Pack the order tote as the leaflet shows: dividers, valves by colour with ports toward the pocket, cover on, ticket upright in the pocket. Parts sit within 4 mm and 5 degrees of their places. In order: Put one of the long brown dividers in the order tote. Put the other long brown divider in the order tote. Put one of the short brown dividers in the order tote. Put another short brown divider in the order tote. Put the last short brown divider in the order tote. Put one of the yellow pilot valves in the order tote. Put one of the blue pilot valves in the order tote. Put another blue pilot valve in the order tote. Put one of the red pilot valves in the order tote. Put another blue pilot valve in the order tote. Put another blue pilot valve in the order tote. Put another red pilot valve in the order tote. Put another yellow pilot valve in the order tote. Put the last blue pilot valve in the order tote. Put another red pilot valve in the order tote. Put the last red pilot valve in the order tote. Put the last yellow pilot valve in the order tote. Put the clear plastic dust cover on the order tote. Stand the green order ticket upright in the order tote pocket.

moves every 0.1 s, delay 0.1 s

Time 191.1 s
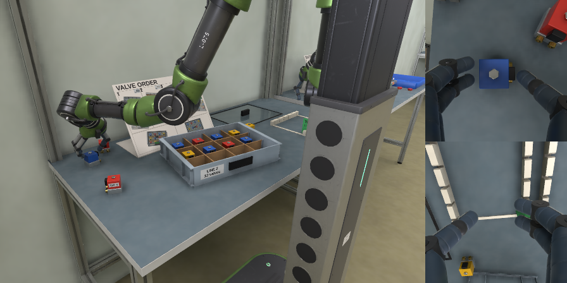C524 R613592584500600500568500427043t500469646i512530647m488530647e595564495 L387615484466590529580511559052t500535645i512466646m488466647e474554433

L500491500478551509500m500499500
L500491500478553510500
L500492500479553510500
L500492500480553512500
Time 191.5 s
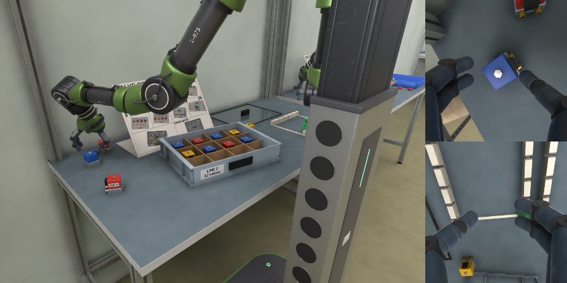C524 R613593584500600500568500427043t500469646i512530647m488530647e595564495 L387612484471593525595530498054t500536645i512466646m488465646e467548439

L500492500481553513500
L500493500481554510500
L500493500480554506500
L501494500480554503500
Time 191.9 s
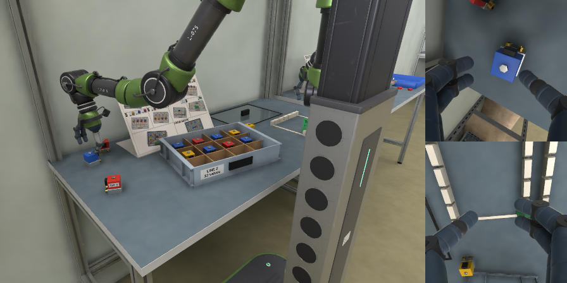C524 R613593584500600500568500427043t500469646i512530647m488530647e595564495 L387610484476595521563532429054t500536645i512466646m488465646e466546445

L501494500481554502500
L500493500482555502500
L500493500484555503500
L501494499486556503500
